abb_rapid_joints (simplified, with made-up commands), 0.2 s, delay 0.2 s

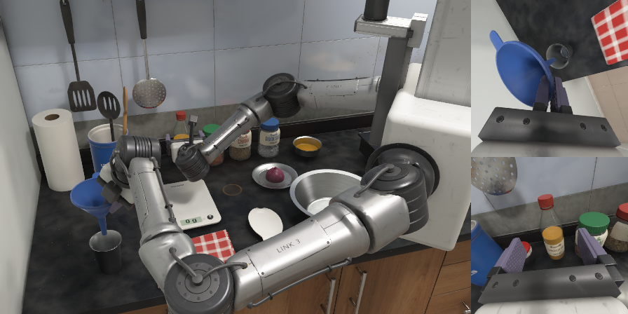R joints 82 2 -115 63 20 -109 -61, 680 -106 143, 61 -78 -10, -79 -62 1, 90. L joints 72 56 -64 103 64 -81 -50, 600 323 227, 49 -3 -87, -87 6 -49, 8. Torso joints 367. Base. Camera 26 929 849, 36 -77 -54, -90 -43 1
T_ROB_R: MoveAbsJ [82.0,1.7,-114.6,63.3,20.4,-109.1,-60.6], v10, fine, tool0;
T_ROB_R: g_MoveTo 90.0;
T_ROB_L: MoveAbsJ [72.1,55.9,-63.5,103.5,63.8,-80.8,-50.1], v10, fine, tool0;
T_ROB_L: g_MoveTo 8.2;
Set_torso [366.7];
Set_base [0.0,0.0,0.0];

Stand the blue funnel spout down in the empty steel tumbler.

T_ROB_R: MoveAbsJ [81.4,2.0,-114.9,62.3,20.0,-107.8,-60.5], v50, fine, tool0;
T_ROB_R: g_MoveTo 85.0;
T_ROB_L: MoveAbsJ [71.1,55.8,-63.8,103.4,63.1,-79.7,-50.1], v50, fine, tool0;
T_ROB_L: g_MoveTo 5.2;
Set_base [-0.1,-0.1,0.0];
